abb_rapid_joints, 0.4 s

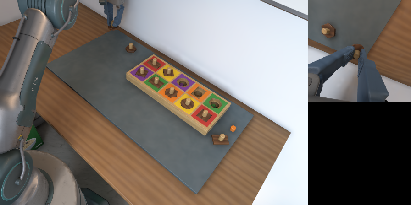R joints -15 54 45 0 81 17, 738 187 89, 0 0 -100, 4 100 0, 15. Torso joints 27. Base. Camera 17 -361 659, 58 24 -78, 48 -88 9
MoveAbsJ [-14.8,53.9,45.0,-0.1,80.8,17.1], vmax, fine, tool0;
g_MoveTo 14.9;
Set_torso [27.2];
Set_base [0.0,0.0,0.0];

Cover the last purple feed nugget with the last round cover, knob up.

MoveAbsJ [-8.2,44.3,59.3,-0.1,76.4,10.5], vmax, fine, tool0;
g_MoveTo 12.4;
Set_base [0.1,0.0,0.0];
